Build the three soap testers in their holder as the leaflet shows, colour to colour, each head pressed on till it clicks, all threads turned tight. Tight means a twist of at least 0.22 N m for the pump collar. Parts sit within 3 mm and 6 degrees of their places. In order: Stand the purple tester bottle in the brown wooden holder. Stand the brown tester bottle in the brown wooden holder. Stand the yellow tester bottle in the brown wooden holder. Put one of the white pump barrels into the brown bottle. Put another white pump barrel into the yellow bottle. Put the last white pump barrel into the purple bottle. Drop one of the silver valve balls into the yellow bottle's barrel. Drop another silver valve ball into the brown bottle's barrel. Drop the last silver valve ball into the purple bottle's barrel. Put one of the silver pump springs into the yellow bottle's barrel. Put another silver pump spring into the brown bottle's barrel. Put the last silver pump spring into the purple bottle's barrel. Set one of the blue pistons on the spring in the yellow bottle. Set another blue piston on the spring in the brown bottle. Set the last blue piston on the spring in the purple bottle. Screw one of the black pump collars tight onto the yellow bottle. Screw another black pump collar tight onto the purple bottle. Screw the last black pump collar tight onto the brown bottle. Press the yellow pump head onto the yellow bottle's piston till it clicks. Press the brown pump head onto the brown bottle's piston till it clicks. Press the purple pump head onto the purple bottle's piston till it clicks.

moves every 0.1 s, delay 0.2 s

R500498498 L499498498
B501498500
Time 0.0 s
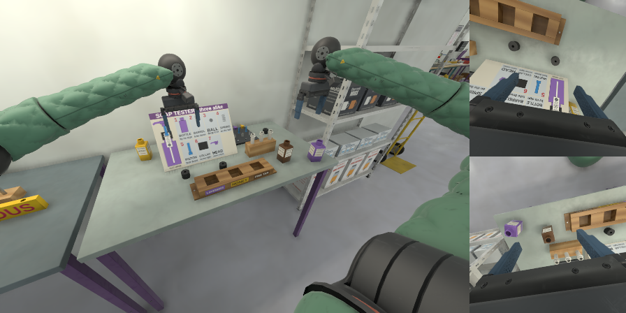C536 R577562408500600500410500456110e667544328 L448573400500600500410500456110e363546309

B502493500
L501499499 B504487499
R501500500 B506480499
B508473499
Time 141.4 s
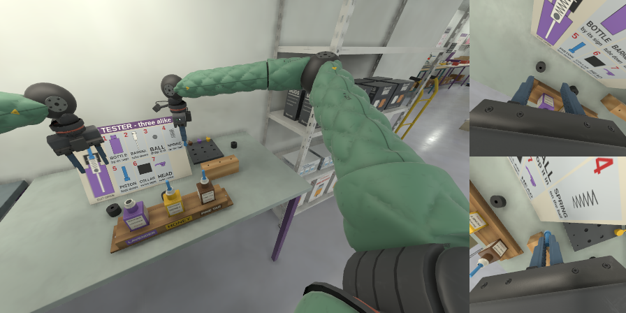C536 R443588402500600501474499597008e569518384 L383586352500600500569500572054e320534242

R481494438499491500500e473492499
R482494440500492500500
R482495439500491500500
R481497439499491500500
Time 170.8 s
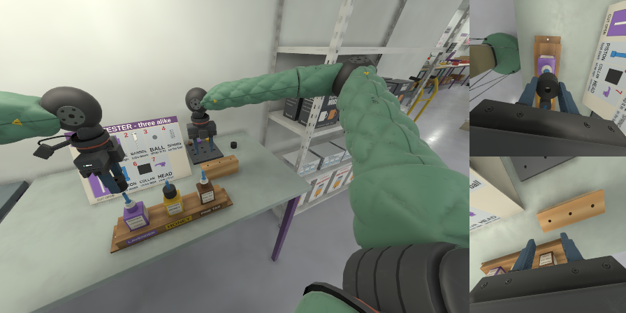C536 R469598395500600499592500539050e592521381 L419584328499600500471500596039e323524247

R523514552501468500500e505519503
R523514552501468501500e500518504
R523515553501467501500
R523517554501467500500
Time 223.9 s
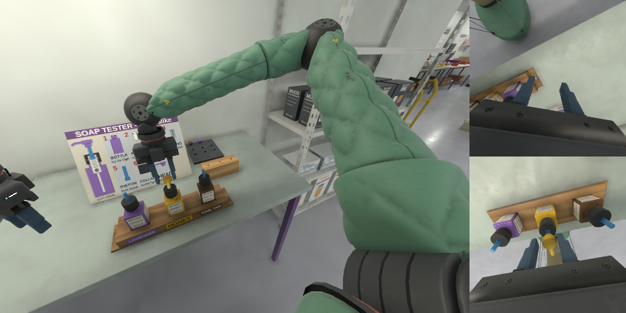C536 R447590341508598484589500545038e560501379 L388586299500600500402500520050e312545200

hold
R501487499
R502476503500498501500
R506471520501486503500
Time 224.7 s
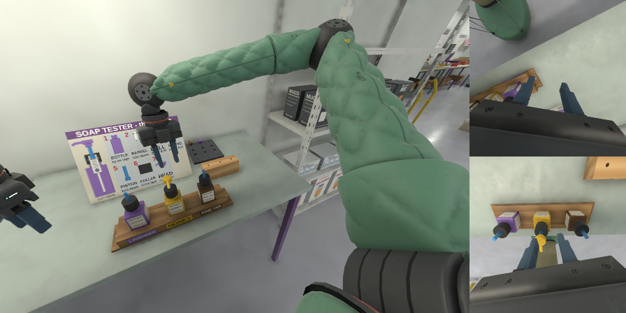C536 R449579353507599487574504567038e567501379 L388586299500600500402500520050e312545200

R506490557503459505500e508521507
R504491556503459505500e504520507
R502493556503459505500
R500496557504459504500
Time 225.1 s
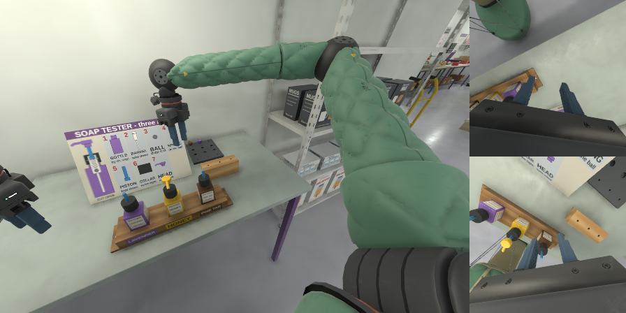C536 R451574378504600493523506597038e575509381 L388586299500600500402500520050e312545199

R498498558504458503503
R496500557504458503500e486515507
R494502557505458503500
R491504556505459502500
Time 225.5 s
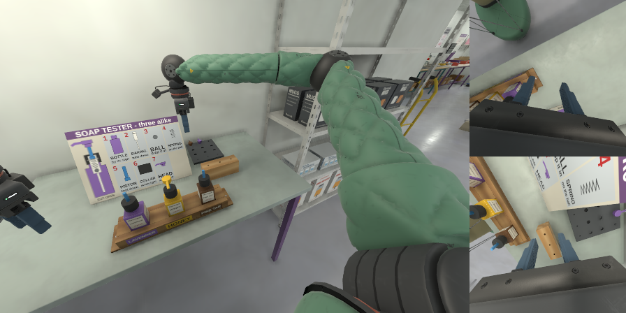C536 R451573402501600498463502593041e576517384 L388586299500600500402500520050e312545199

R489507556506459501500
R486512556506458500500
R484516555506458500500e465518508
R482521555506459499500e462520507
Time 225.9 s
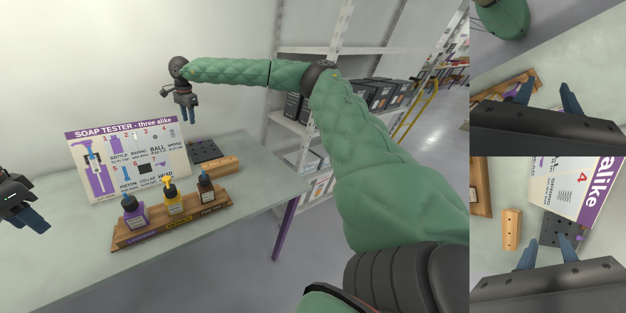C536 R446576426498600505417496556041e571523386 L388586298500600500402500520050e312545199

R480526552507461499500e458522507
R480533548507463499500
R481538543506467498500
R483546537506471498500
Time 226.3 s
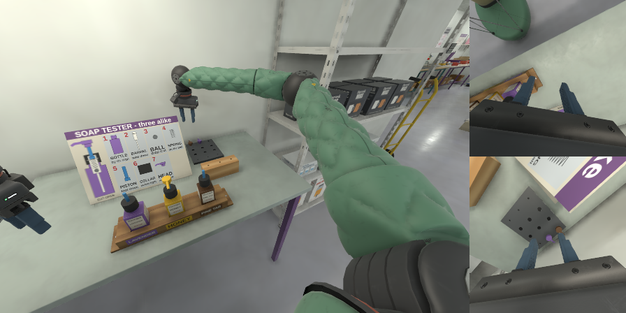C536 R439586449495599510400495501041e558531389 L388587298500600500402500520050e312545199

R484550528505477499500
R489552520504484499500
R492549512503490500500
R496539506502494500500
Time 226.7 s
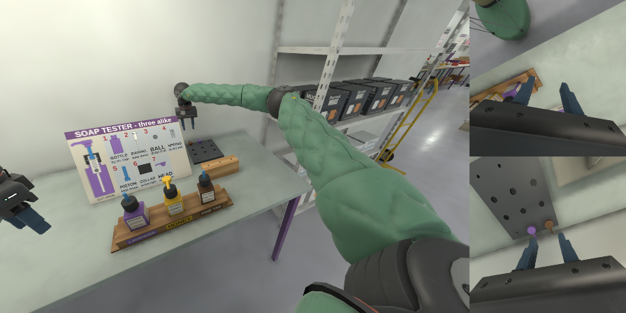C536 R432606464493599514407499463041e546542390 L388587298500600500402500520050e312545199

R499526502
R500517500
R501514499
R501508499
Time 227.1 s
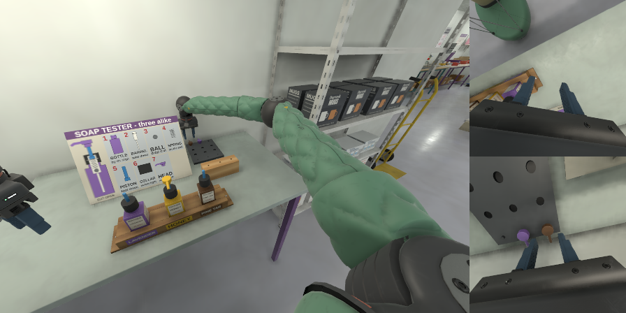C536 R430620467493599515410500456041e542551390 L388587298500600500402500520050e312545198

hold
R501498499500499500500
R501498499
hold
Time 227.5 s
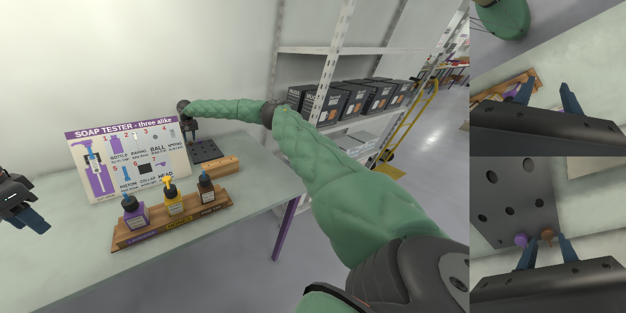C536 R430624467493599515410500456041e542553391 L388587298500600500402500520050e312545199

hold
R501504499
R502511499
R502514499
R502512499
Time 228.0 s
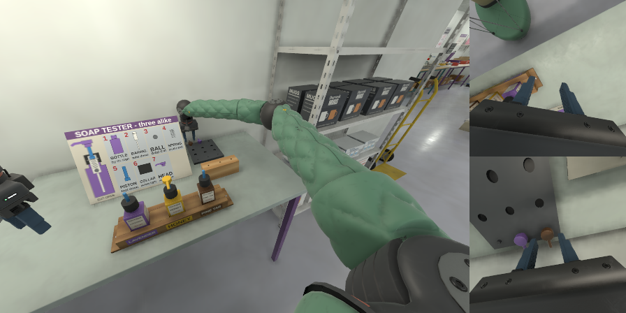C536 R430625467493599515410500455041e541554391 L388587298500600500402500520050e312545199

R501507499
hold
hold
R502498499500500500478
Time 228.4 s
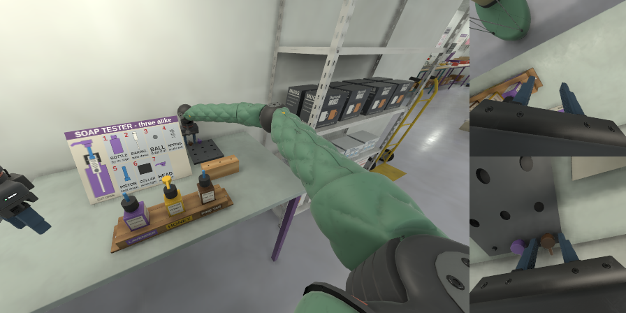C536 R430631466493599515410500455041e541556390 L388587298500600500402500520050e312545199

hold
hold
hold
hold
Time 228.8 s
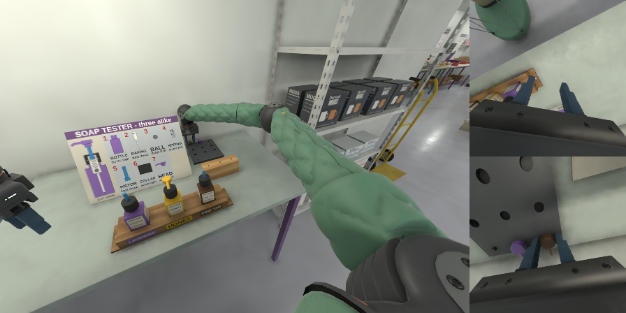C536 R430630467493599515410500455026e541556391 L388587298500600500402500520050e312545199

hold
R501498499500500500492
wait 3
R501487499
R504474498500502501500e495490499
R518466491499510502500
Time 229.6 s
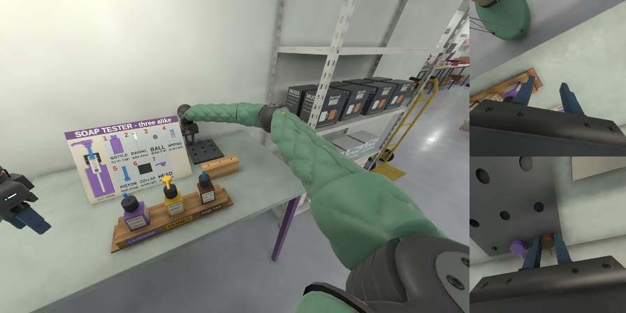C536 R430630466493599515410500455026e541556391 L388587298500600500402501520050e312545199

R535466482497520502500
R546470473494529503500
R550475468493535503500
R551478464493539502500
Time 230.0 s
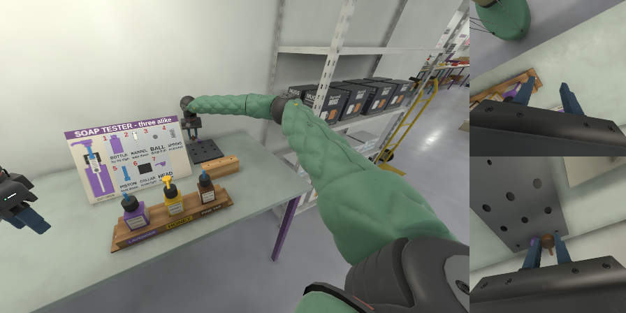C536 R439617462493599514403497474026e551548391 L388586298501600500402501520050e312545199

R549478460493540502500
R545479457493541501500e544489492
R543478455494542501500e540486491
R537479453494542500500
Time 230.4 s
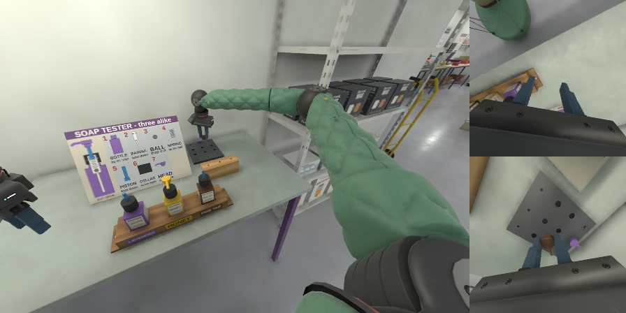C536 R459608446496600508405493530025e574543389 L388586298500600500402501520050e312545198

R533481451494542500500
R528482450494542499500
R524481448495543498500e522490491
R518481446495542497500e517488492
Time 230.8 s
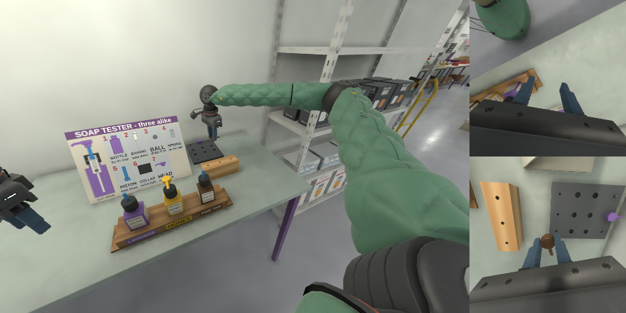C536 R474600427499600503440497580025e593537385 L388586298500600500402501520050e312546199

R514482443495542497500e512488493
R509482441496543496500e507488495
R505483441496542495500e503486496
R499484439496542495500
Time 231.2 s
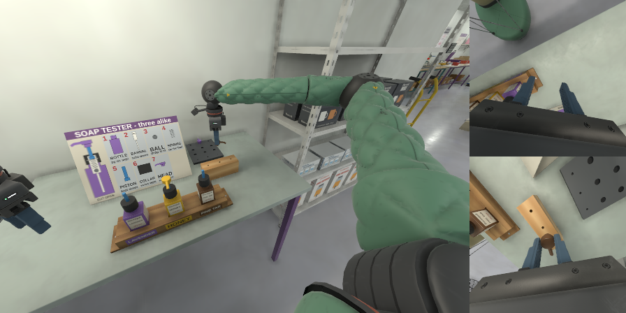C536 R481593404502600496497504600025e603531380 L387586299500600500402500520050e311545199

R495484437497542495500
R490485436498541494500
R487488437497539493500e477479503
R485491443498535494500e474478503
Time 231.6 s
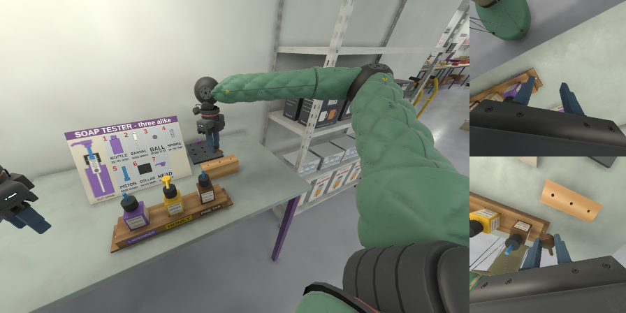C536 R480586379505599490555505583025e604525378 L387586299500600500402500520050e311546199

R485494451498530495500e474482503
R490501467499519497500
R495506481499511498500
R499506493
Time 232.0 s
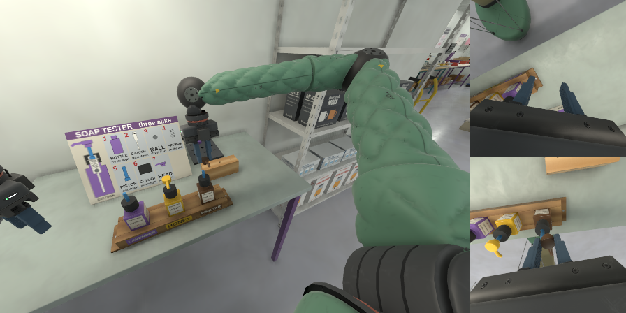C536 R474584358507599485587501550025e596516379 L387587299501600500402501520050e312546199

hold
hold
hold
hold
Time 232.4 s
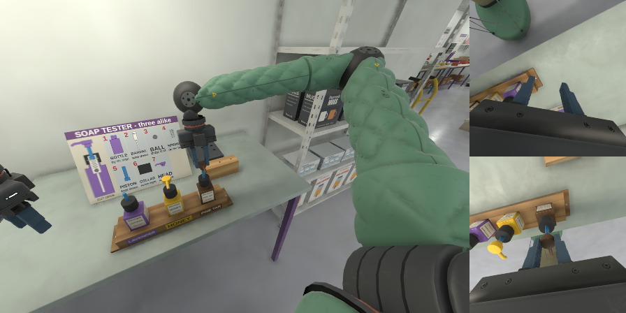C536 R473586355508598484590500544025e593515379 L388586299500600500402500520050e312545199

hold
R501502499
R501506499
R501508499
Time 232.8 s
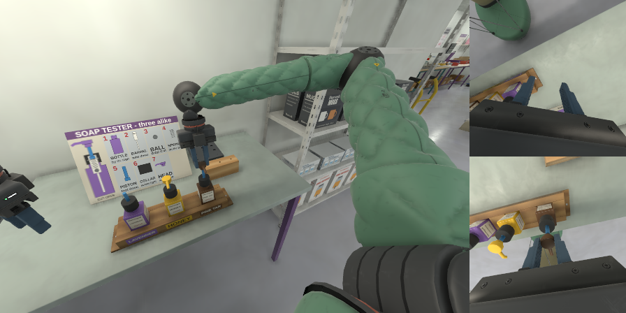C536 R473586355508598484590500544025e593515379 L387586299500600500402501520050e312546199

R501507499
R501508499
R502510499
R502512500
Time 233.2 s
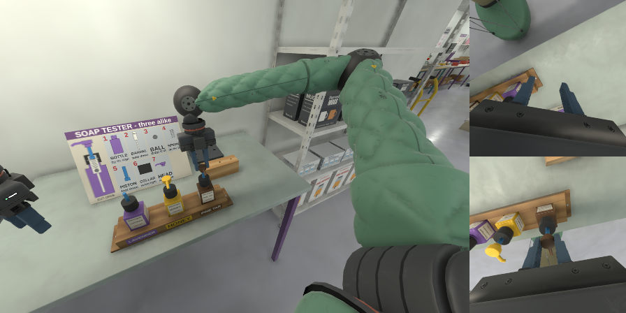C536 R473589355508598484590500544025e593516380 L387586299500600500402500520050e312546199

R502514500
hold
hold
R502509499
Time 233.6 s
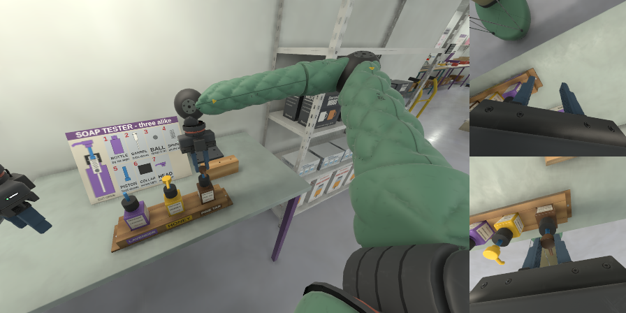C536 R473591355508598484590500544026e592518381 L387587299500600500402500520050e311546200

hold
hold
R502505499
R502501499
R502497499
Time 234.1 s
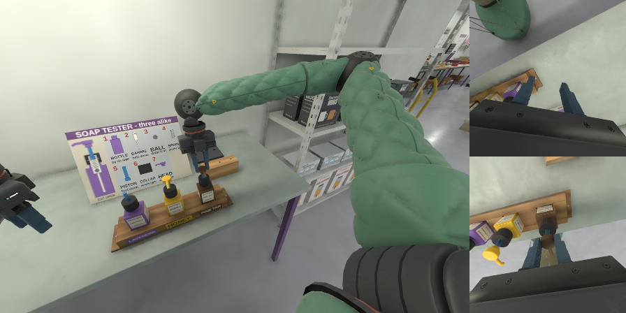C536 R473591355508598484590500544026e592518381 L387587299500600500402500520050e311546200

R502493499
hold
hold
hold
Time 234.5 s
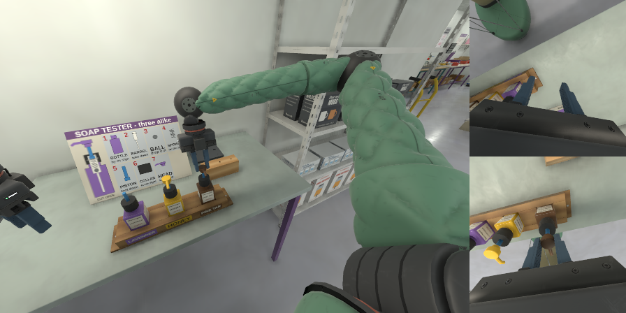C536 R473589355508598484590500544026e593517380 L387586299500600500402501520050e312546199

R501498499
hold
hold
hold
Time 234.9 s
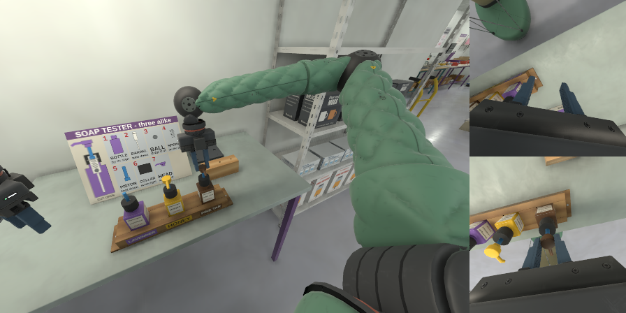C536 R473589354508598484590500544026e593517380 L387586299500600500402500520050e312546199

R502501500
R502503500
R501503499
R501501499500500500512
hold
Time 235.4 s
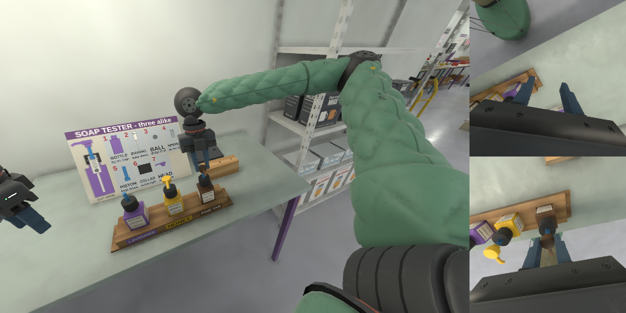C536 R473590355508598484590500544026e593517380 L387586299500600500402500520050e312546199

hold
hold
hold
hold
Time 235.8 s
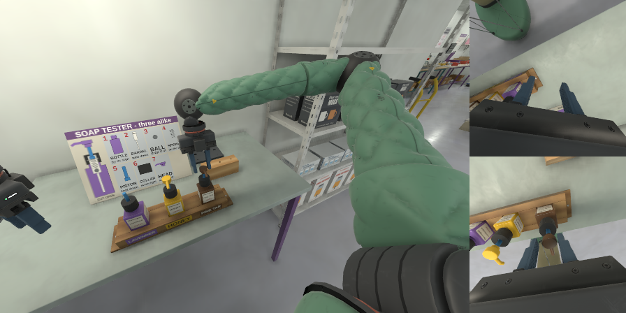C536 R473590354508598484590500544038e593518380 L387586299500600500402501520050e312546199

R501486500e497494499
R500475503500497501500e498490497
R496475520501484503500e497497500
R492485540501469506500e494510505
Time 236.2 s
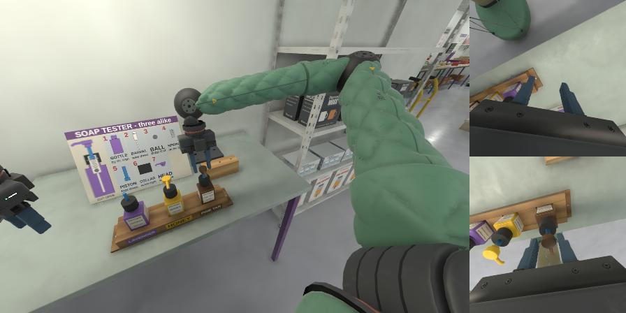C536 R473589355508598484590500544038e593517380 L387586299500600500402501520050e312546199

R488493553501461507500e491518509
R488500556502459507500e489518509
R488503555503459506500
R488504554503458506503
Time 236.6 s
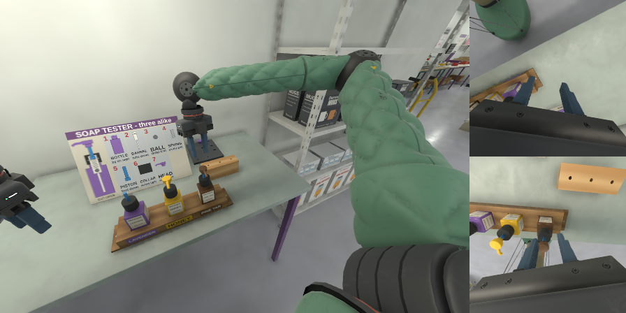C536 R470581366506599487572504569038e592518381 L387586299500600500402500520050e312546200

R487506554503458505500
R487508555504457505500e481517509
R488509555504457504500e481514508
R488510556504458504500
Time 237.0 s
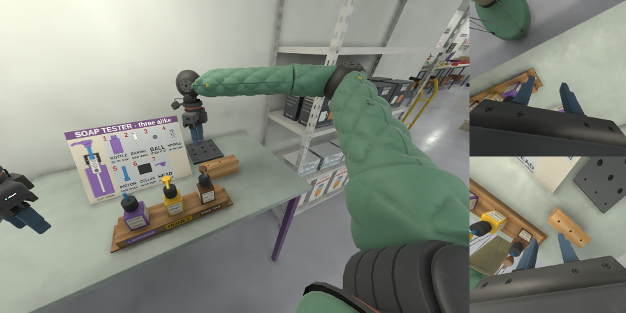C536 R463583392503600494511506599041e588525384 L387586299500600500402500520050e312546199

R488512555505458503500
R487513554505458502500
R487514556506457501500e471515508
R487516556506457501500e471515507
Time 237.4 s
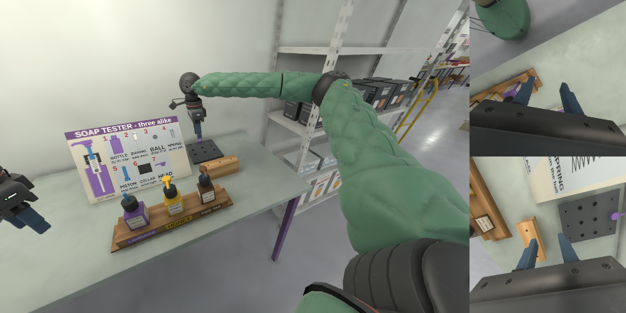C536 R458588416500600500451500587041e581531386 L388587299500600500402500520050e312546199

R487517555506458500500e468517507
R487521556506457500500e466521507
R487523555507458499500e464521506
R488528554507458498500e462524505
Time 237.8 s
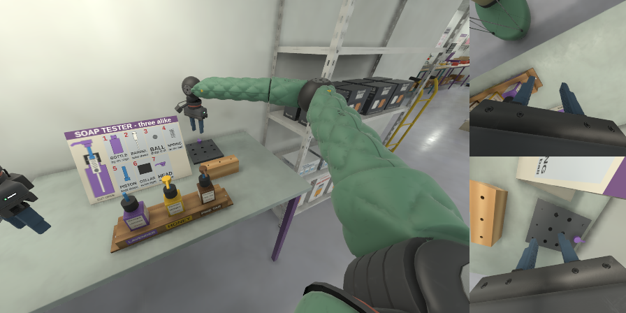C536 R452595440497600506410495542041e571537389 L388586298500600500402500520050e312545199

R488533551507461498500e460525504
R489538547507464498500
R492538535506473498500
R495535522504483499500
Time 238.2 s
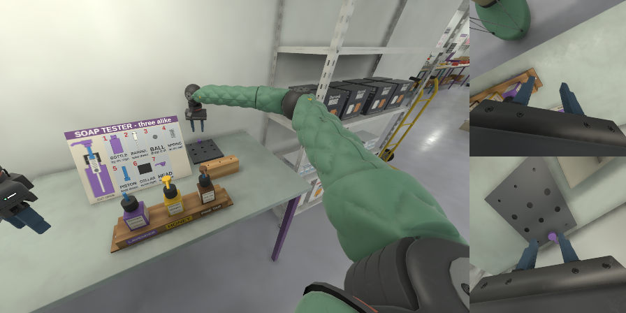C536 R446607462494599511401496483041e559545391 L388586298500600500402500520050e312545199

R499526510503492500500
R500517502
R501507500501499500500
hold
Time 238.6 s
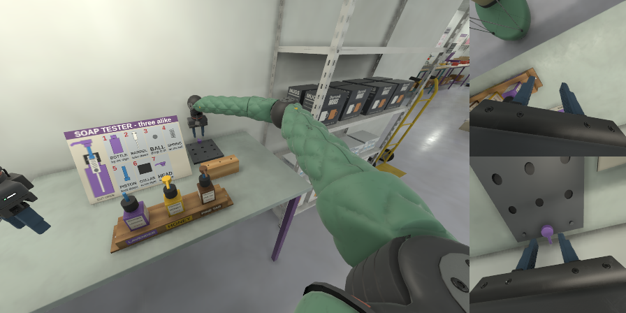C536 R443622473493599515410500456041e551553391 L388586298500600500402501520050e312545198

R501499499
hold
hold
hold
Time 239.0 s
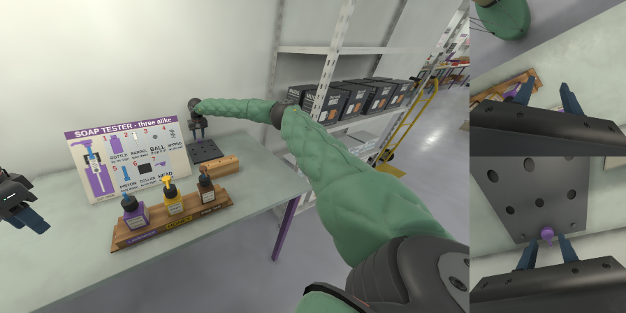C536 R443624473493598516410500456041e551554391 L388586298500600500402500520050e312545199

R501505499
R501511498
R501515498500501500500
R502513499
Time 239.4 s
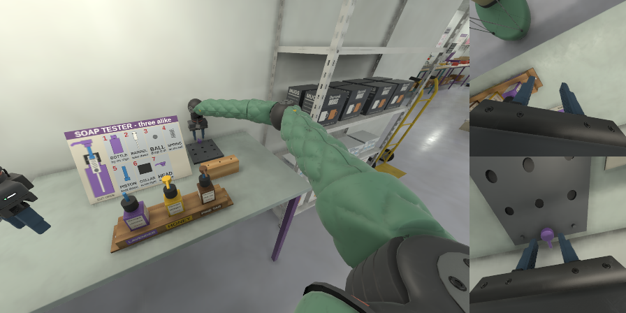C536 R443626473493598516410500456041e551554391 L388586298500600500402500520050e312545199

R502507499
hold
R501498499
R501498500500500500478
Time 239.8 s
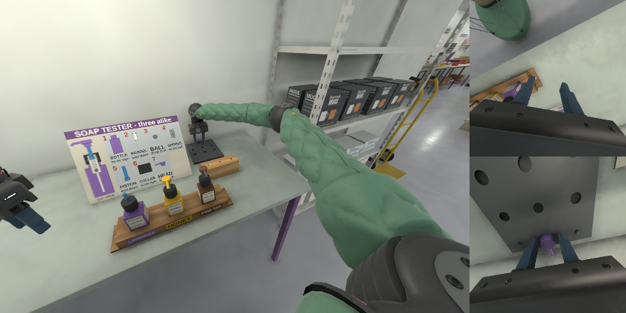C536 R443630473493599516410500456041e551557391 L388586298500600500402501520050e312545198

hold
hold
hold
hold
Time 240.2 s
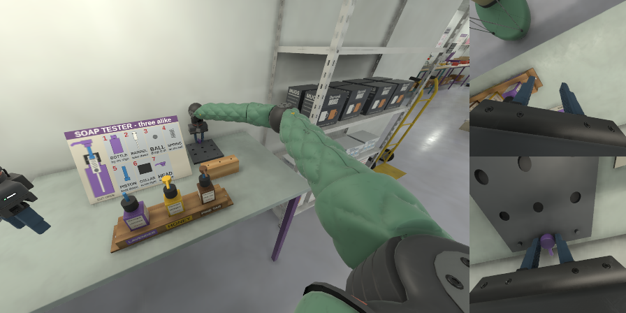C536 R443630473493599516410500456026e550557391 L388586298500600500402500520050e312545199

hold
R502487499500500500492
R502474498
R502457494500502501500
R503449488499506501500
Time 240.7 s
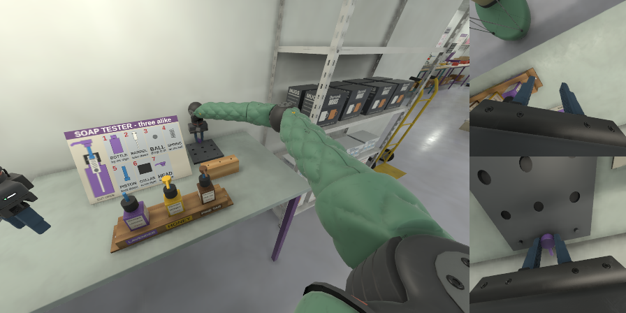C536 R443627473493599516410501456026e551557391 L388586298500600500402501520050e312545198

R504445477497513501500
R506450465496520502500
R507458456496525502500e513479498
R507462449495530503500e516479497
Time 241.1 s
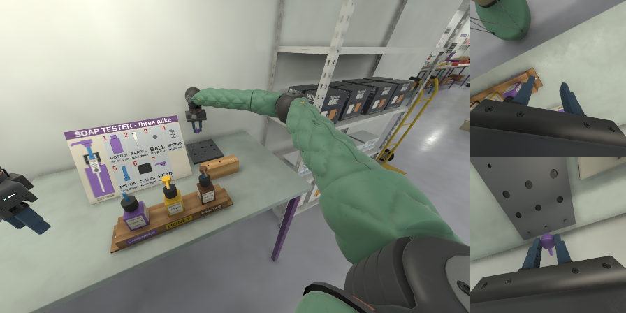C536 R444607466493599514405498469026e555547391 L388586298500600500402500520050e312545198

R505469445494532502500
R504473442494534502500
R502477439494536502500
R501481440494536501500
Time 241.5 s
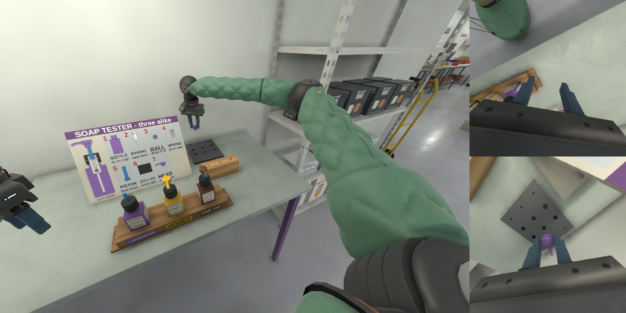C536 R446592445496599511401494512026e565537390 L388586298500600500402500520050e312545199

R500483437494538501500e502486497
R497485437494538500500
R495486438495537500500
R494489437495538499500
